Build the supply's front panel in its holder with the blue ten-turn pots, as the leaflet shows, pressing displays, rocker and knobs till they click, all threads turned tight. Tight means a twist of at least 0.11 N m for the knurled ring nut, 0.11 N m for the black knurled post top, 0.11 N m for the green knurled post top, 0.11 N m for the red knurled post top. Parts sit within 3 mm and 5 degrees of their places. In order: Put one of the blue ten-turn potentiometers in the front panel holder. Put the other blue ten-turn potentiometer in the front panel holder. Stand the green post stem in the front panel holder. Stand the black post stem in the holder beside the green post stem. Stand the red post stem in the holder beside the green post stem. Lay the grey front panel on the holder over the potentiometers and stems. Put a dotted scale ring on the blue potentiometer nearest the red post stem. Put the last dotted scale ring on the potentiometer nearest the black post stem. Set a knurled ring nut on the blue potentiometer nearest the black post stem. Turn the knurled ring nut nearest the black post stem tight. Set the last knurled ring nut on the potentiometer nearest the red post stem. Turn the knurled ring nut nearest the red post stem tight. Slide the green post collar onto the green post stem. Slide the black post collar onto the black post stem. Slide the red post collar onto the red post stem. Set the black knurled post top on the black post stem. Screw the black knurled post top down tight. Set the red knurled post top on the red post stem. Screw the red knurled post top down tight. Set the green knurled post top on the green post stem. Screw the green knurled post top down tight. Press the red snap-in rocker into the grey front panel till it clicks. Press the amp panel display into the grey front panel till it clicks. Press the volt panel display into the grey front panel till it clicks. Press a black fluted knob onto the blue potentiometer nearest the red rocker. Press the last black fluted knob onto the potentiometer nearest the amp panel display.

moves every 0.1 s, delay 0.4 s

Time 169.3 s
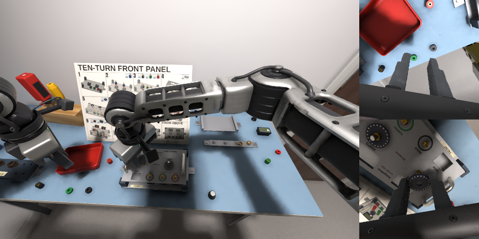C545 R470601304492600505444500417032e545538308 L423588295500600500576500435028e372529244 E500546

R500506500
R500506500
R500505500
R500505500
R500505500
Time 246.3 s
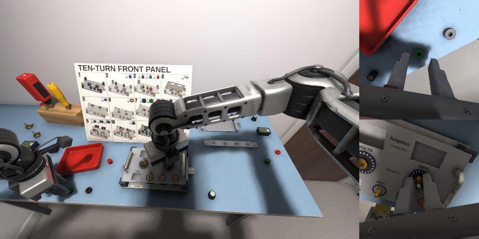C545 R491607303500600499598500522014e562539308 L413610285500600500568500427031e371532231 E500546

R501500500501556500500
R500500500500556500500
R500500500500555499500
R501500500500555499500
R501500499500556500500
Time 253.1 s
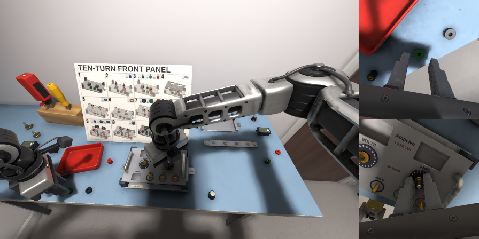C545 R491607303500600500579500561015e562538308 L413610285500600500568500427031e371532231 E500546

R500500500499554500500
R500500500499553500500
R500500500500541500500
R500500500500480500500
hold
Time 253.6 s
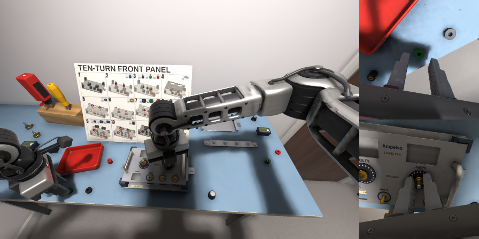C545 R491607303500600499600500502015e562539308 L413610285500600500568500427031e371532231 E500546

hold
hold
hold
R500500500500523500500
R500500500500545500500
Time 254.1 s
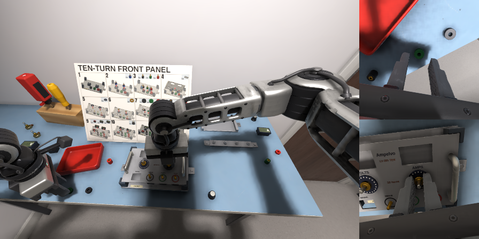C545 R491607303500600499599500510014e562539308 L413610285500600500568500427031e371532231 E500546

R500500500500553500500
R500500500500554500500
R500500500500554500500
R500500500500554500500
R500501500500554500500
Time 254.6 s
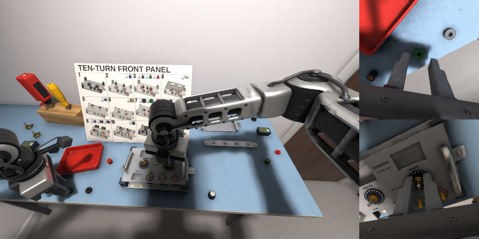C545 R491607303500600499587500450015e563541308 L413610285500600500568500427031e371532231 E500546

R500501500500550499500
R500501500500531499500
R500500500500512500500
hold
hold
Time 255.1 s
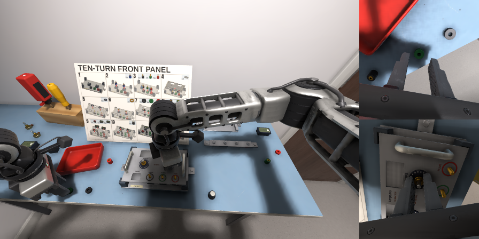C545 R491607303500600500517500401015e563545307 L413610285500600500568500427031e371532232 E500546

R500500500500500500510 L500508500
R500500500500500500506 L500516500
L500517500
R500498500 L500513501
R501487500 L500508500
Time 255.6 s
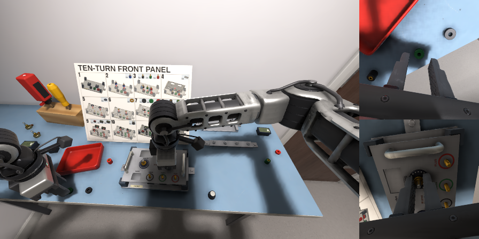C545 R491607303500600500507500400019e563546307 L413611285500600500568500427031e371532232 E500546

R503473500 L500503500500500500469
R510460499
R521454498
R536460497
R549472496500500499504
